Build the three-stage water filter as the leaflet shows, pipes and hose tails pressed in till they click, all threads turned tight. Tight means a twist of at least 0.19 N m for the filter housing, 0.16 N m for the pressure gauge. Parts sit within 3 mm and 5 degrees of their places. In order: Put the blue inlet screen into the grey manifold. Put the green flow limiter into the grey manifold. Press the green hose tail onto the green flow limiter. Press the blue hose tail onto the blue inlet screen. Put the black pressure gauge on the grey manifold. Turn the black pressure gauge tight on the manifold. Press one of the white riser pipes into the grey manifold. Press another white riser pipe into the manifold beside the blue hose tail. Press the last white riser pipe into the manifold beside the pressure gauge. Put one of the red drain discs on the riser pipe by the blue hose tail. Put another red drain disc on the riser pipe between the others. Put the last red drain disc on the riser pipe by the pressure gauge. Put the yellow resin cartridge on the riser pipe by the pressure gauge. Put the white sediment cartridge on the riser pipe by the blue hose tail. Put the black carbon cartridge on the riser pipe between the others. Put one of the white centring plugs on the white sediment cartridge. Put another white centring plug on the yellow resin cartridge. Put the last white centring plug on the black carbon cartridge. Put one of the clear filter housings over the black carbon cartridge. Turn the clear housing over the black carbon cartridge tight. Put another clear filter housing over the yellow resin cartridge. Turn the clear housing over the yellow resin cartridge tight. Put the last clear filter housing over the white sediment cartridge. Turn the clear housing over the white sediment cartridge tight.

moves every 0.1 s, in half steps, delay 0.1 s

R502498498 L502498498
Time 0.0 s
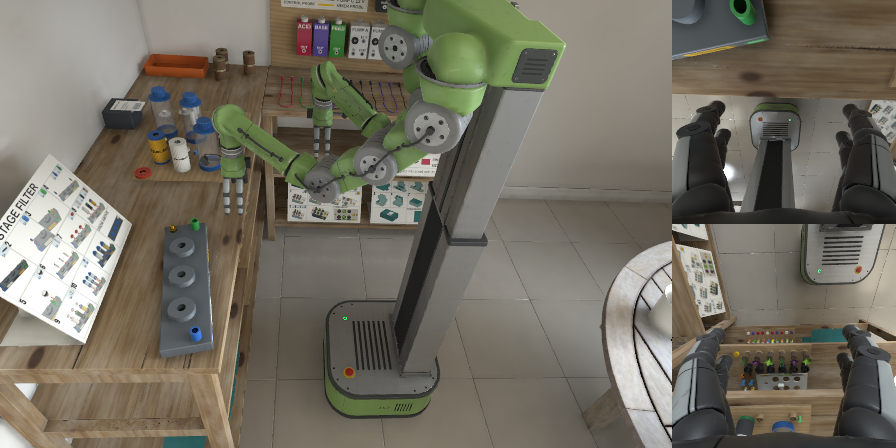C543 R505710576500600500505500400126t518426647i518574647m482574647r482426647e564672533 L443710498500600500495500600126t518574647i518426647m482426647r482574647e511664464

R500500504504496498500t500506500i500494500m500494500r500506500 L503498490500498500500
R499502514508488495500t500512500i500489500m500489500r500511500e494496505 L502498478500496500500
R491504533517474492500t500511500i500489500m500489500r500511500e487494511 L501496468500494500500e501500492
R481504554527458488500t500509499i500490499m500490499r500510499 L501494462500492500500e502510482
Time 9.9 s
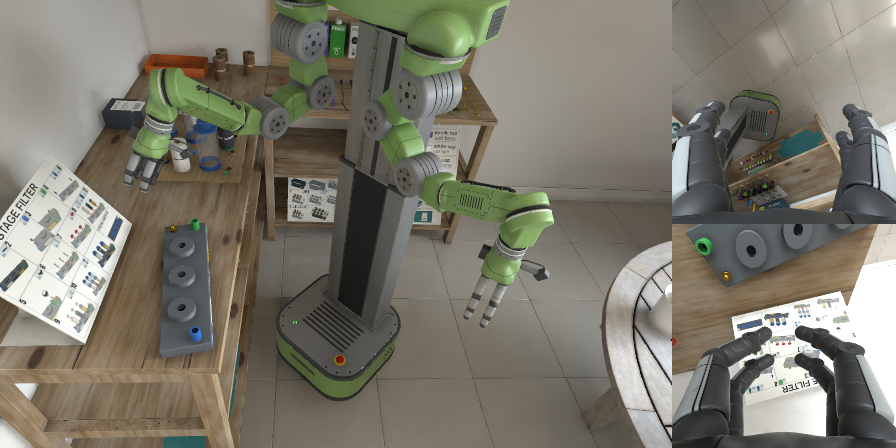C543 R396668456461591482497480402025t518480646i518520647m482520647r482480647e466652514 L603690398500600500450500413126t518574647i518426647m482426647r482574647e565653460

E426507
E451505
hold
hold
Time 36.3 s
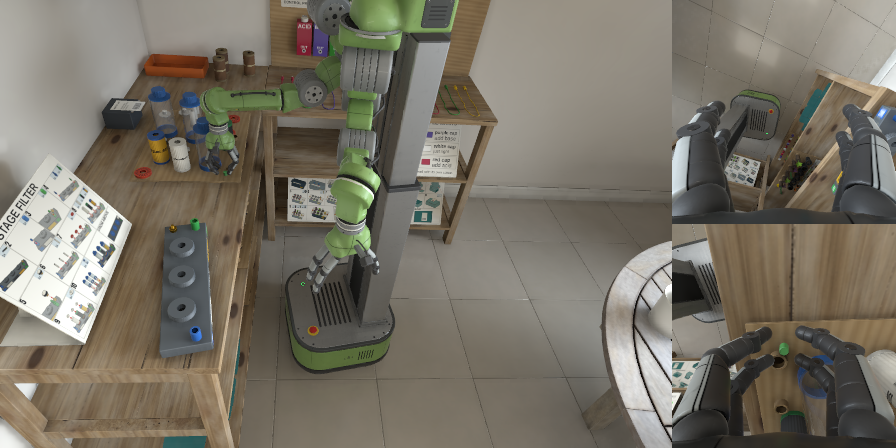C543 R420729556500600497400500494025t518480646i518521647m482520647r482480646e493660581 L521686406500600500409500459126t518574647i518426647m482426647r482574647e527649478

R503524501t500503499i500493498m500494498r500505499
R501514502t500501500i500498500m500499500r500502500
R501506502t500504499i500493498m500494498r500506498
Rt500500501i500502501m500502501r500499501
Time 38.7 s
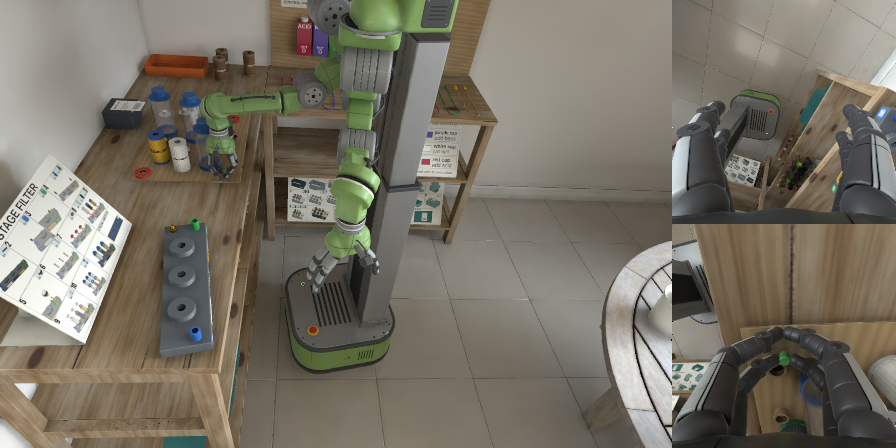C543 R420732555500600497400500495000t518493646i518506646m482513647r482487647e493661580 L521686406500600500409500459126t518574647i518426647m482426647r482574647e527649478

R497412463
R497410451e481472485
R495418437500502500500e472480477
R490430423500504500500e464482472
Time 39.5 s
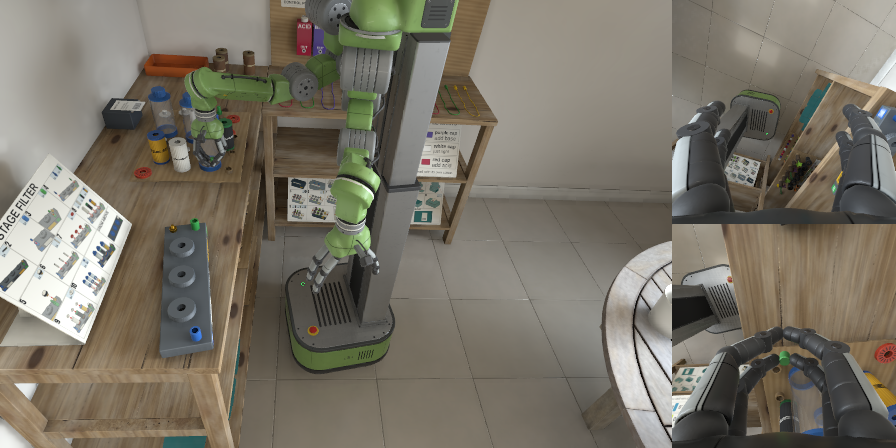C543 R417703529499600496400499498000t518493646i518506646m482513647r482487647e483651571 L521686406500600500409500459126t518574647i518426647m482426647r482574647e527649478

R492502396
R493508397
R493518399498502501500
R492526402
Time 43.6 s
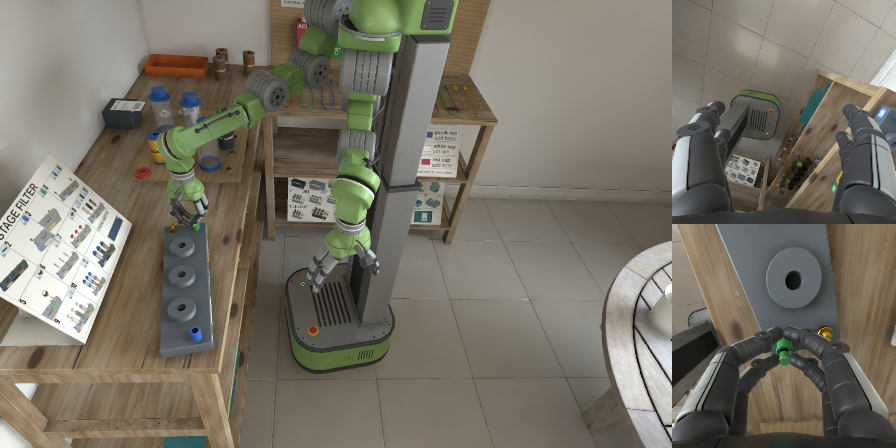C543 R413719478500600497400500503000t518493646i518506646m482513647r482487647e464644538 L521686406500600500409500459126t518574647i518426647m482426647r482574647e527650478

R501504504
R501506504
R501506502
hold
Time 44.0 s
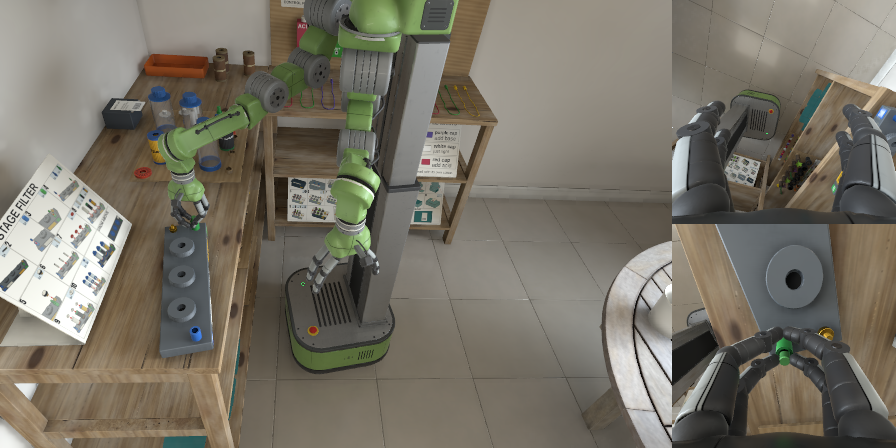C543 R413721479500600496400500502000t518493646i518506646m482513647r482487647e464645538 L521686406500600500409500459126t518574647i518426647m482426647r482574647e527650478

hold
hold
hold
hold
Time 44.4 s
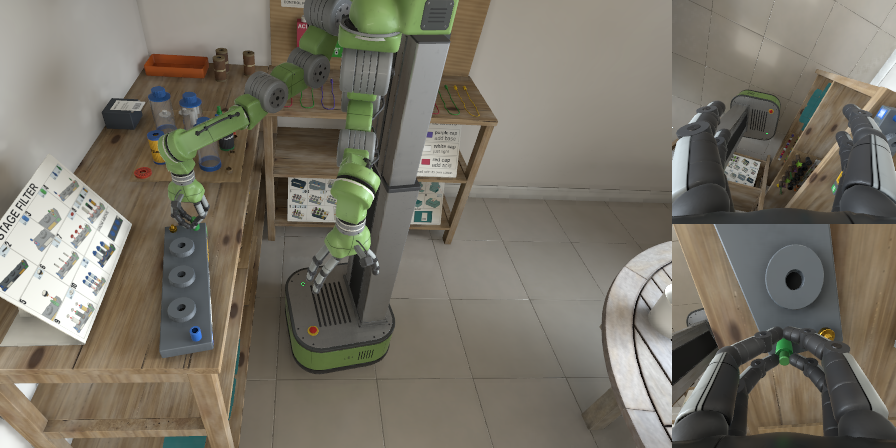C543 R413721479500600496400500502000t518493646i518506646m482513647r482487647e464645538 L521686406500600500409500459126t518574647i518426647m482426647r482574647e527650478

Rt500499500i500501499m500497498r500503498
Rt500493500i500507500m500502499r500498499
Rt500489501i500511501m500505500r500495500
Ri500511501m500505500r500495500
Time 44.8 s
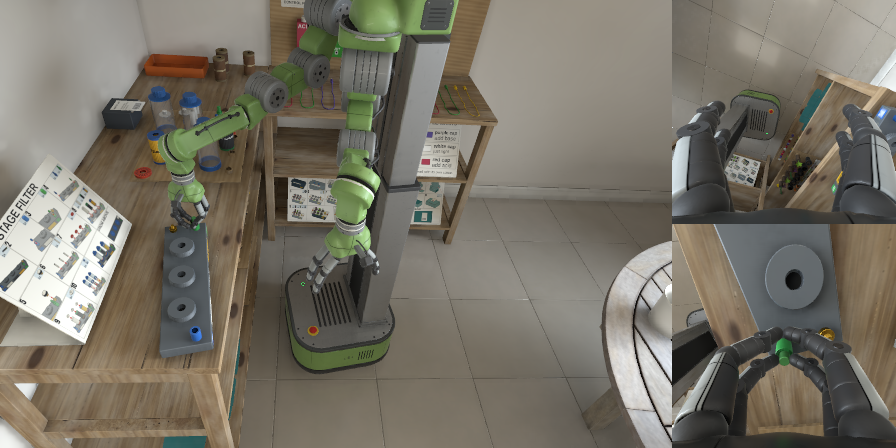C543 R413721479500600496400500503001t518491646i518508645m482514646r482486646e464645538 L521686406500600500409500459126t518574647i518426647m482426647r482574647e527650478

R503498503i500507501
hold
hold
hold
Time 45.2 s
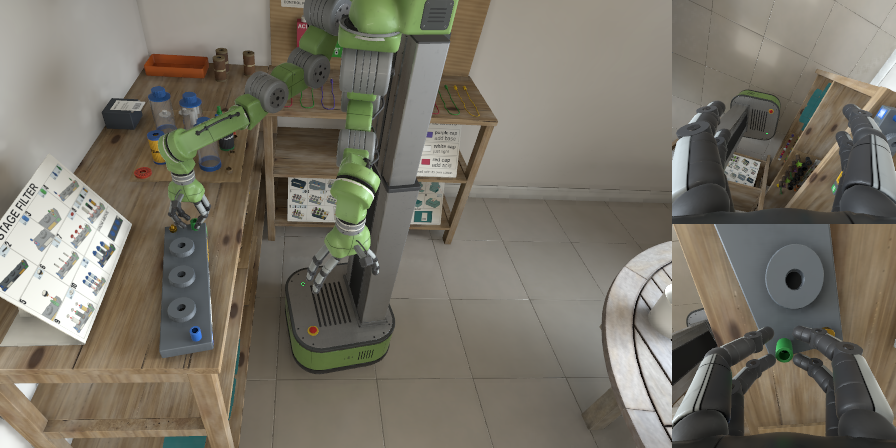C543 R413721479500600496400500502021t518482647i518518647m482519646r482481646e464645538 L521686406500600500409500459126t518574647i518426647m482426647r482574647e527650478

hold
R501486502t500498500i500502500m500502500r500498500
R500472506
R498458528500502500500
R495452552500504500500
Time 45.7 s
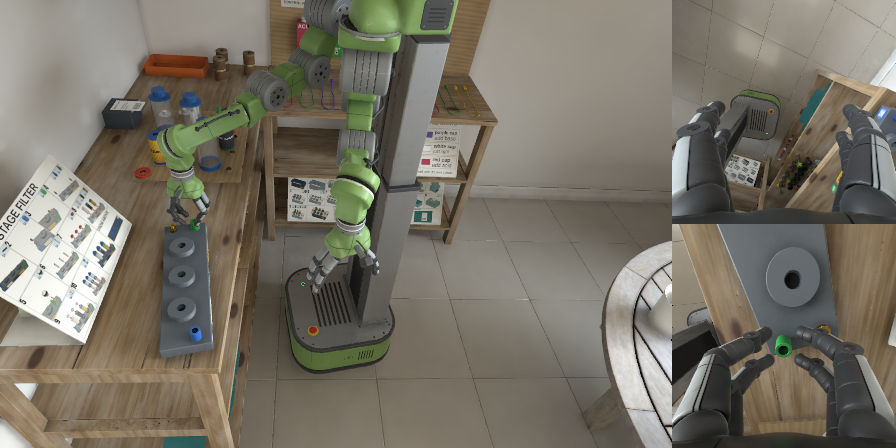C543 R412716481500600496400500503024t518480647i518520647m482520646r482480646e465644540 L521686406500600500409500459126t518574647i518426647m482426647r482574647e527650478

R488448575499506498500
R485448593501506497500
R483450600501506497500e509500554
R483454600501506497500e506500551
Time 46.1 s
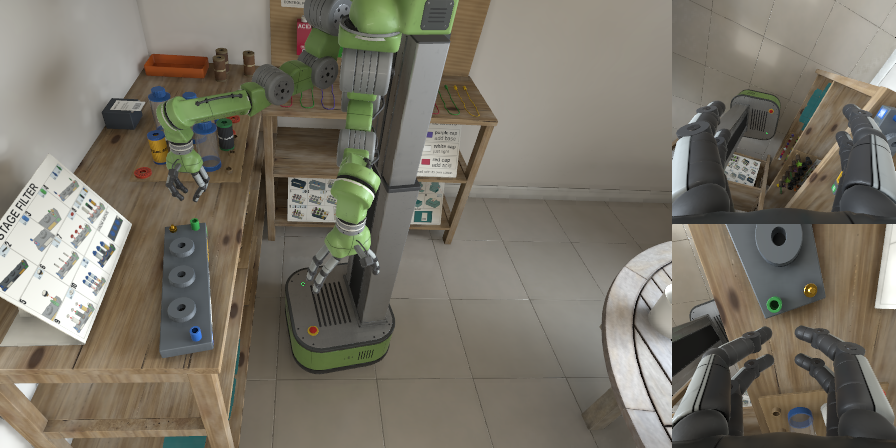C543 R409706496500600496400500507025t518480647i518520647m482521646r482480646e467644549 L521686406500600500409500459126t518574647i518426647m482426647r482574647e527650478

R480456601501506497500e504496547
R478458602501504497500
R478462602501504497500
R478464603
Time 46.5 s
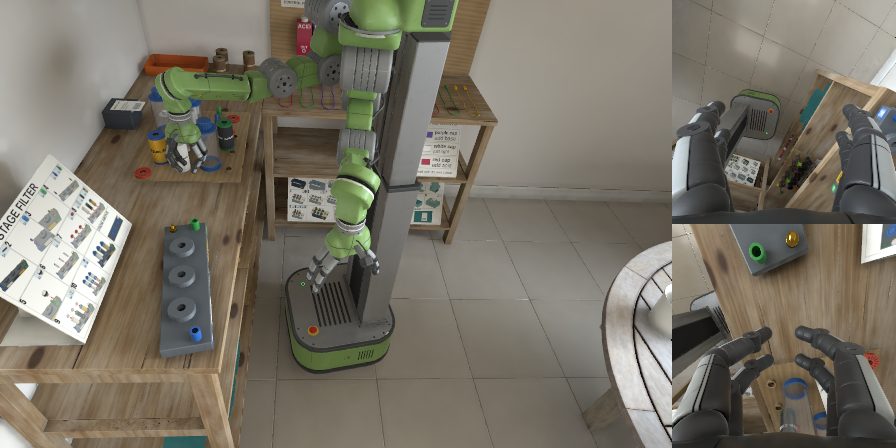C543 R404697517500600495401501510025t518480647i518520647m482521646r482480646e469644560 L521686406500600500409500459126t518574647i518426647m482426647r482574647e527649478

R477466606501502497500
R477468606501502497500
R475470607501502497500
R475472607501504497500
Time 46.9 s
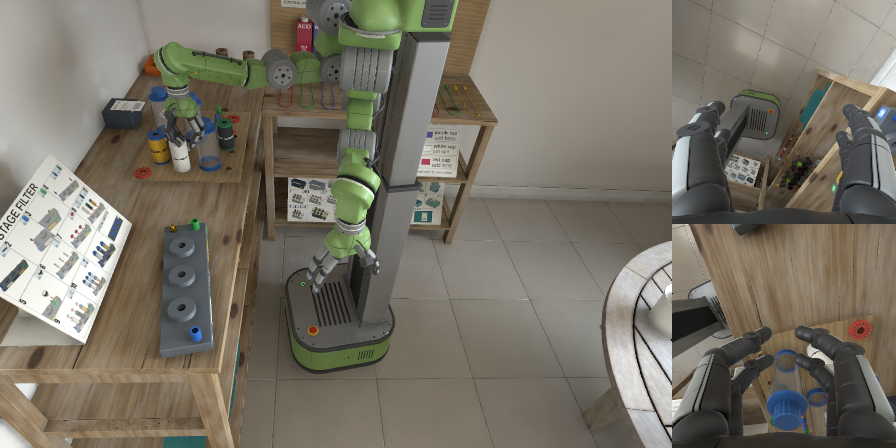C543 R398689542502600495401502512025t518480647i518520647m482521646r482480646e469640571 L521686406500600500409500459126t518574647i518426647m482426647r482574647e527649478

R477476606
R479478605500504500500e488496533
R479478605498504501500e486498536
R481480607498506501500e484492536
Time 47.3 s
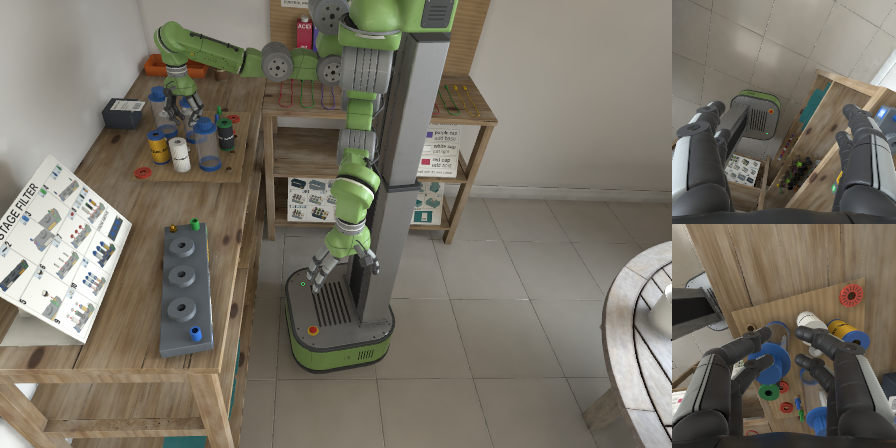C543 R393684565502600493401503515025t518480647i518520647m482521646r482480646e466639579 L521686406500600500409500459126t518574647i518426647m482426647r482574647e527650478

R484482608498508501500e485490538
R486486609498508501500e485492538
R489488611496510501500e486492542
R493492609496512501500e487494544
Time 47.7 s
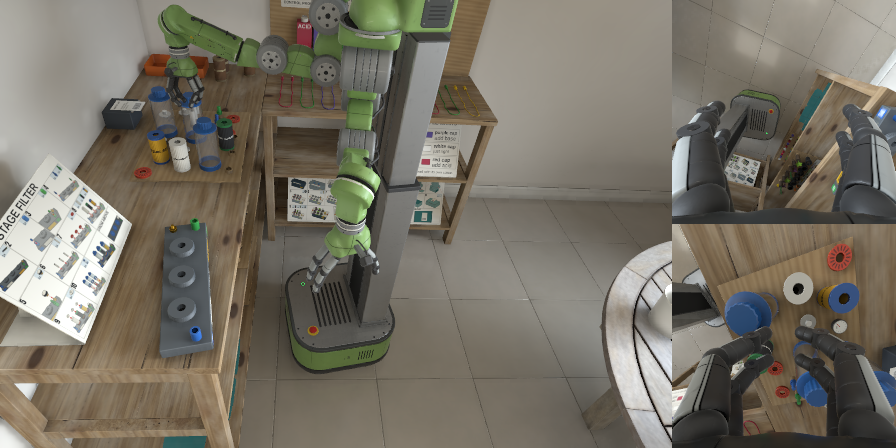C543 R389681589501600490402503522025t518480647i518520647m482521646r482480646e463636588 L521686406500600500409500459126t518574647i518426647m482426647r482574647e527649478

R497496608494512502500e487498546
R499502609492512502500
R503510610491512505500
R507516609489510506500
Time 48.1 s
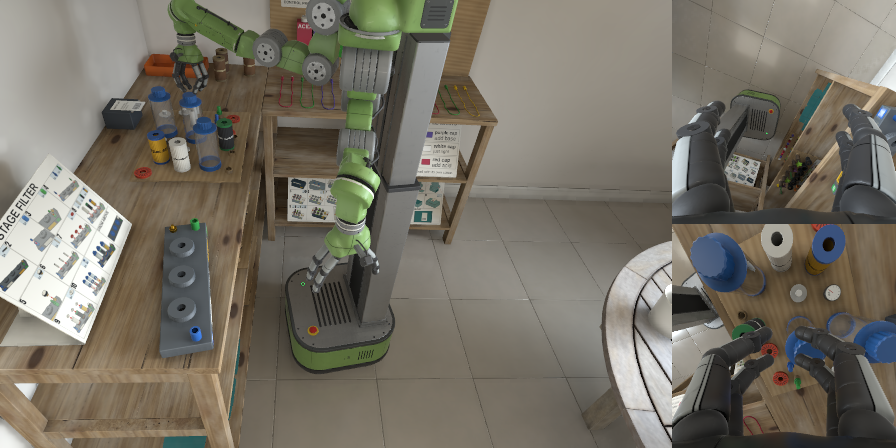C543 R388681610499599485404504529025t518480647i518520647m482521646r482480646e460636596 L521686406500600500409500459126t518574647i518426647m482426647r482574647e527650478

R511524606489508506500
R512534603488508508500
R514542598486506509500
R516550596486506509500e500526559 Le500498500
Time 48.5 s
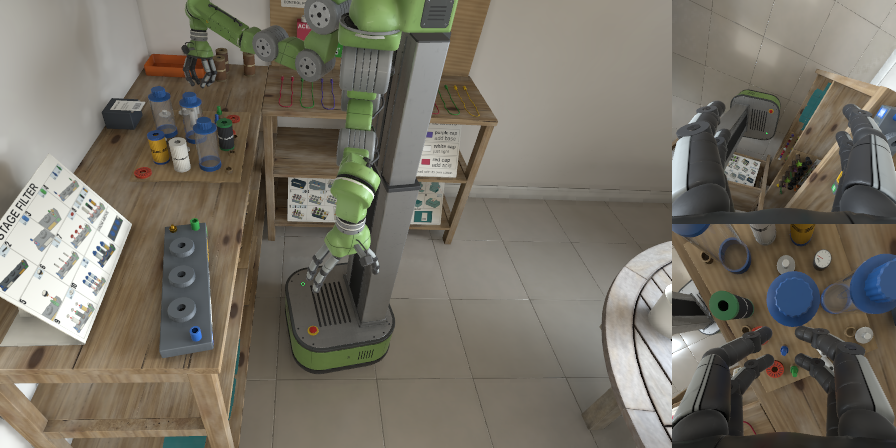C543 R389687633494597475406503535025t518480647i518520647m482521646r482480646e459637609 L521686406500600500409500459126t518574647i518426647m482426647r482574647e527650478

R516558591488504510500
R518566582488502510500
R515572569488502510500
R513574555492502509500
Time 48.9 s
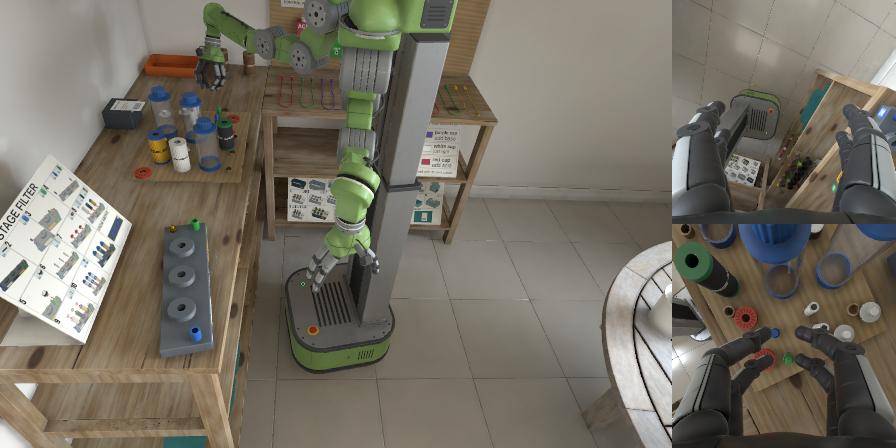C543 R392701652488593464407502537025t518480647i518520647m482521646r482480646e459641622 L521686406500600500409500459126t518574647i518426647m482426647r482574647e527649478

R512568536496500508500
R508556518499500504500
R504536507
R500520500501500502500
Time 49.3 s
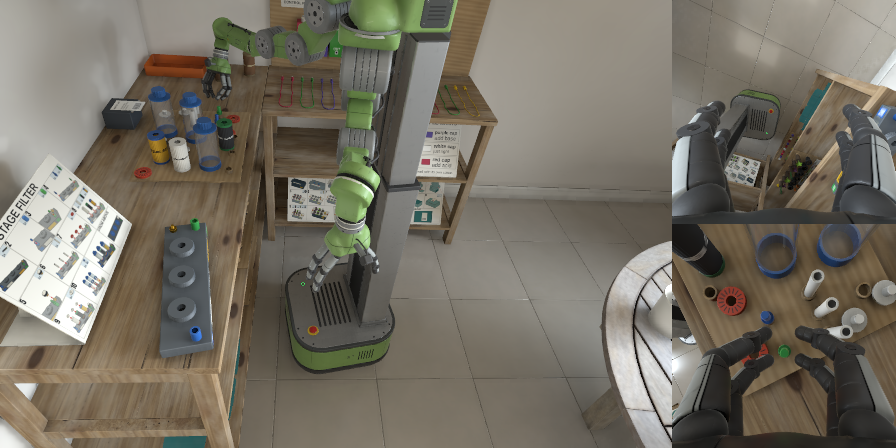C543 R394715659485591460407500537025t518480647i518520647m482521646r482479646e458644631 L521686406500600500409500459126t518574647i518426647m482426647r482574647e527649478

R501508497
R501502497
hold
R501500497
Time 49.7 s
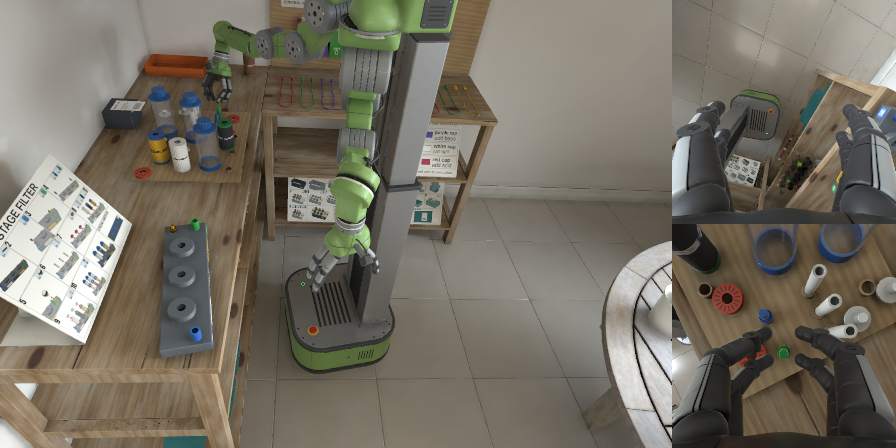C543 R394716659484590460407500537025t518480647i518520647m482521646r482479646e458645631 L521686406500600500409500459126t518574647i518426647m482426647r482574647e527649478

hold
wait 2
R502498499
hold
R503506497
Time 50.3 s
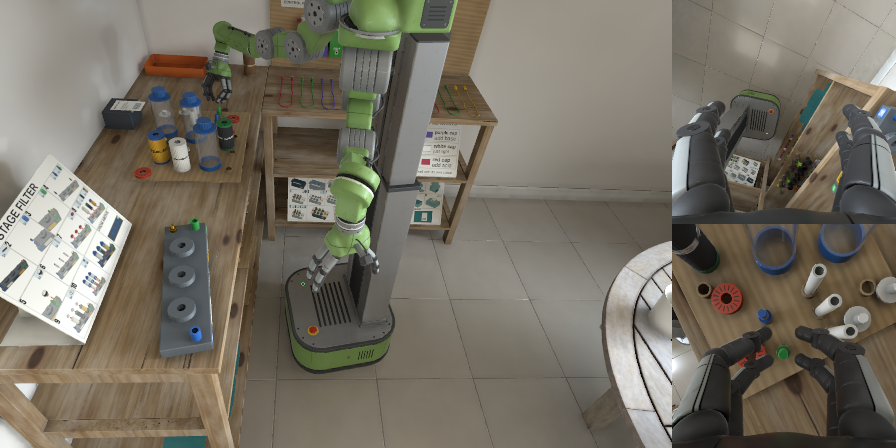C543 R393717659484591461407500537025t518480647i518520647m482521646r482479646e458645631 L521686406500600500409500459126t518574647i518426647m482426647r482574647e527649478

R503514497
R503526497
R503534497
R503532497
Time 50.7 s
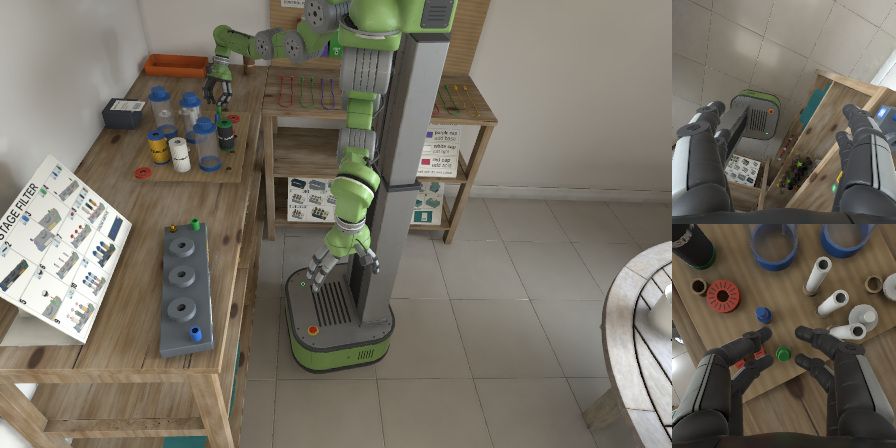C543 R394722659484590460407500537025t518480647i518520647m482521646r482479646e457646631 L521686406500600500409500459126t518574647i518426647m482426647r482574647e527649478

R502524499t500502500i500498500m500498500r500502500
R502516499t500504499i500495499m500495499r500505499
R502510499t500501500i500499500m500499500r500501500
Rm500500501r500500501
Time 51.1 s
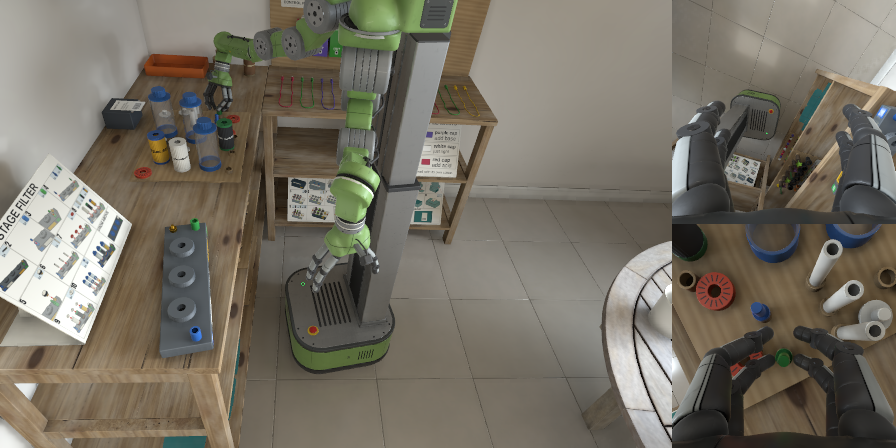C543 R394727659484590460407500537019t518482646i518517646m482518646r482482646e456646632 L521686406500600500409500459126t518574647i518426647m482426647r482574647e527649478

Rm500501501r500499501
R503498497
Rt500503500i500498500m500497500r500503500
Rt500505500i500495500m500494500r500506500
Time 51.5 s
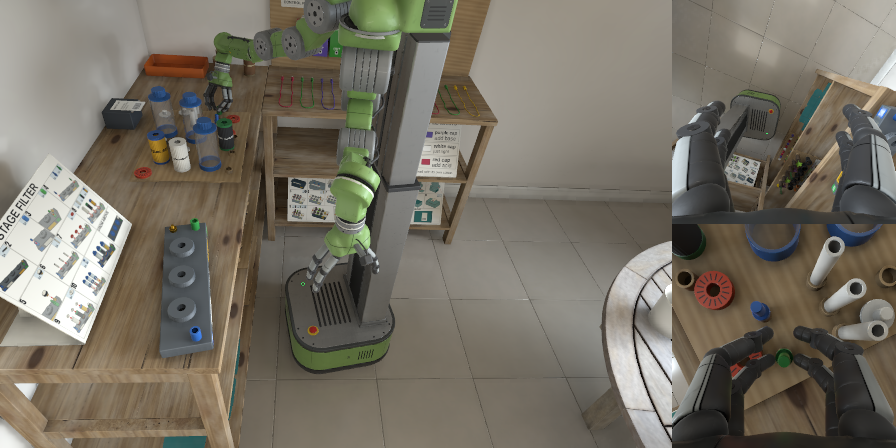C543 R394727659484591460407500537021t518481647i518519646m482519647r482481647e456646632 L521686406500600500409500459126t518574647i518426647m482426647r482574647e527649478

Rt500505500
Rt500505500i500495500m500494500r500506500
Rt500505500i500495500m500499500r500501500
Rt500505500i500495500r500501499
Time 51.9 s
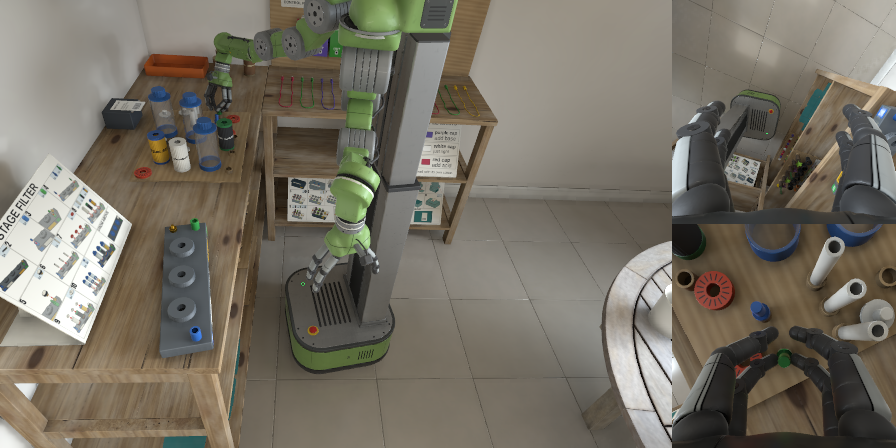C543 R394727659484591461407500537010t518488647i518513646m482514647r482486648e456647632 L521686406500600500409500459126t518574647i518426647m482426647r482574647e527649478

Rt500505500i500495500
Rt500505500i500495500m500499499
Rt500504500i500495500
Rt500501499i500498499m500496498r500503499
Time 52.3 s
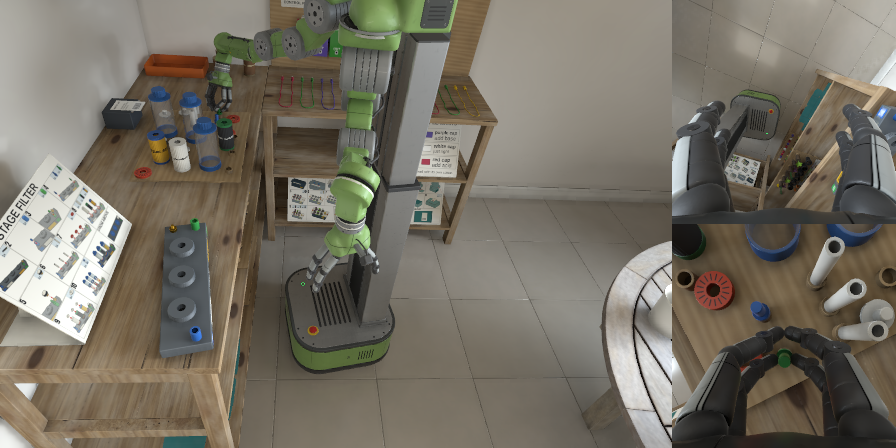C543 R394727659484591461407500537000t518494647i518508647m482515647r482486647e456647632 L521686406500600500409500459126t518574647i518426647m482426647r482574647e527649478

Rt500505497i500492496m500489496r500510496
Rt500502498i500496497m500493498r500506498
hold
Rt500502499
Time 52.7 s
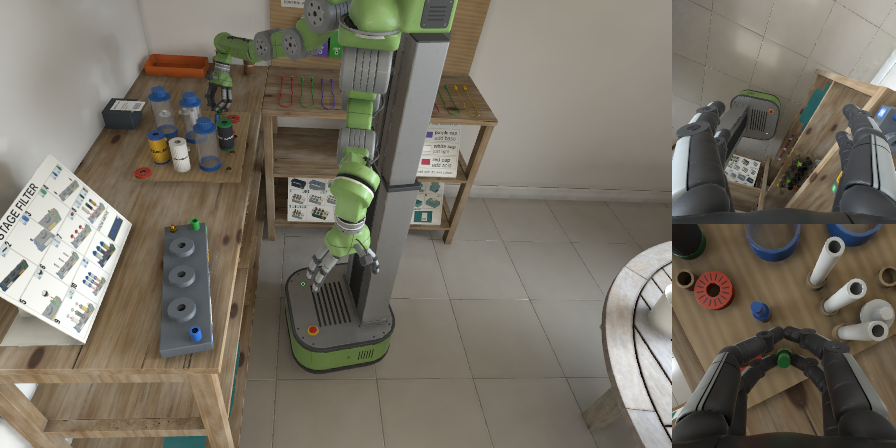C543 R394727659484591461407500537000t518494646i518507646m482513646r482486646e456647632 L521686406500600500409500459126t518574647i518426647m482426647r482574647e527649478

Ri500497499
hold
hold
R501498497
R503498495
R503496495
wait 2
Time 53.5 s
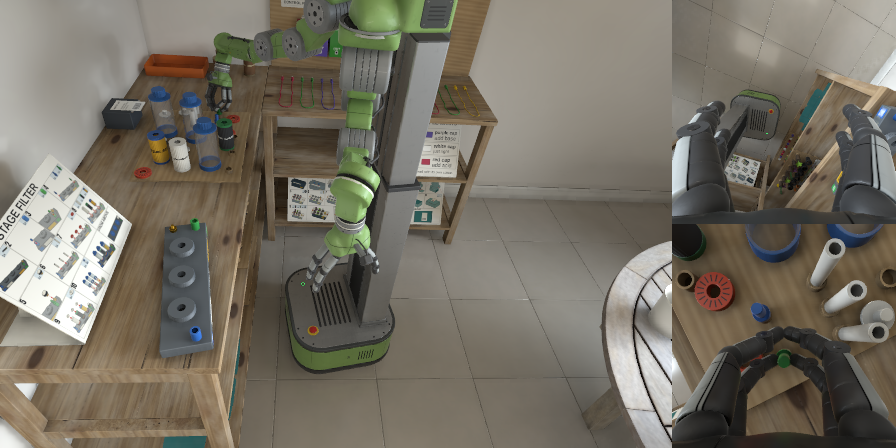C543 R394727658484591461407500537000t518494646i518507646m482513647r482486647e456647632 L521686406500600500409500459126t518574647i518426647m482426647r482574647e527649478

hold
R502486499
R502470499
R503454497
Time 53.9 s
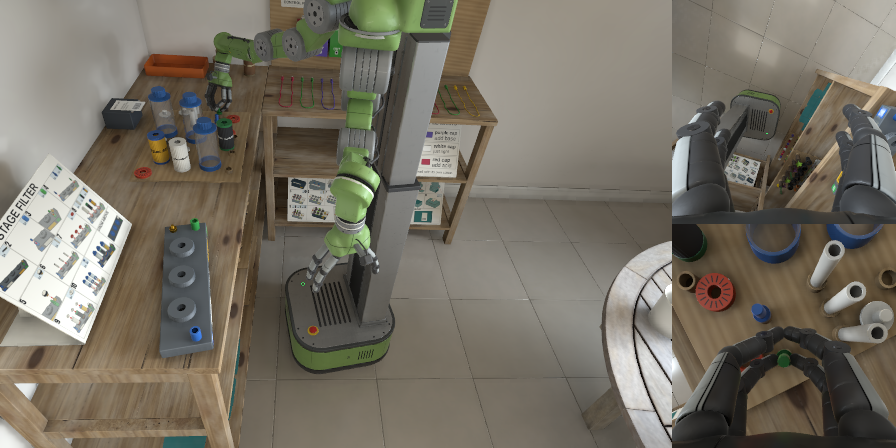C543 R394725658484591461407500537000t518494646i518507646m482513647r482486647e457647631 L521686406500600500409500459126t518574647i518426647m482426647r482574647e527649478

R504442492502500499500
R503428478
R502416461503500497500e512498467
R501414443505500494500
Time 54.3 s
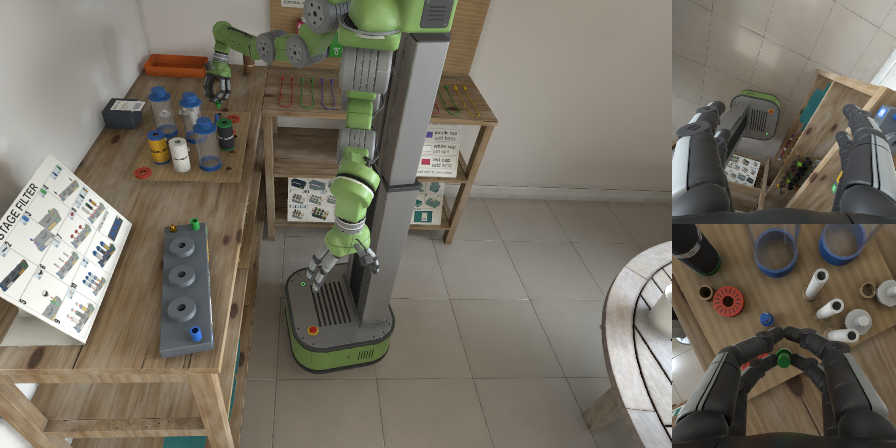C543 R394714657484591462407499537000t518494646i518507646m482513647r482486647e459646628 L521686406500600500409500459126t518574647i518426647m482426647r482574647e527649478

R500420427504500492500
R501430416504500492500
R499436410504500492500
R498444406504500492500
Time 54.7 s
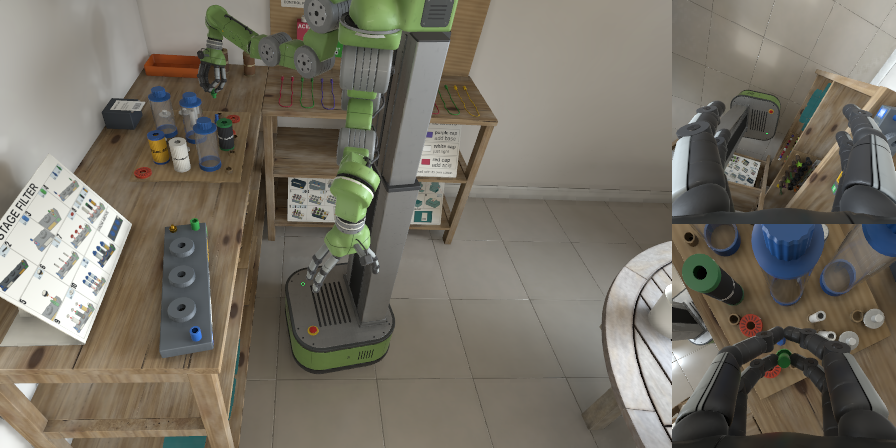C543 R394697642487593467407501538000t518494646i518507646m482513647r482486647e463645616 L521686406500600500409500459126t518574647i518426647m482426647r482574647e527649478

R496450403504498492500
R495456399502498493500
R493462397500500494500
R490472396500500494500
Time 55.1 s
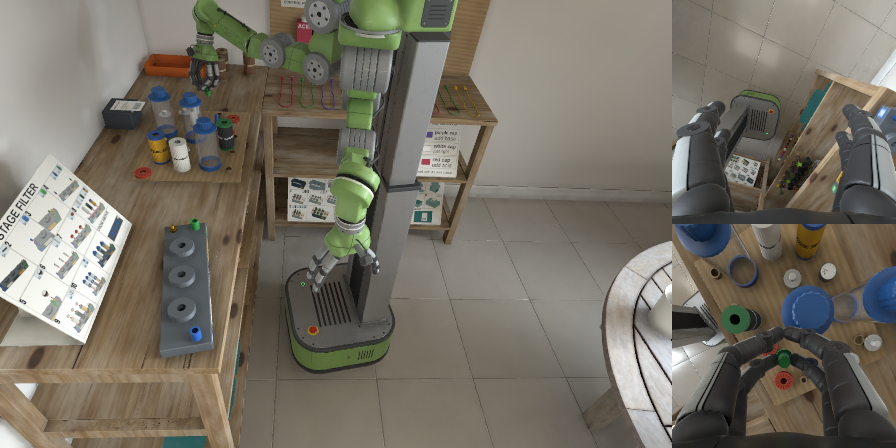C543 R393685619492595471407504538000t518494646i518507646m482513647r482486647e466639602 L521686406500600500409500459126t518574647i518426647m482426647r482574647e527649478

R489478394501498496500
R487484393e500496460
R487490393497500499500e497502463
R489498394e497504465
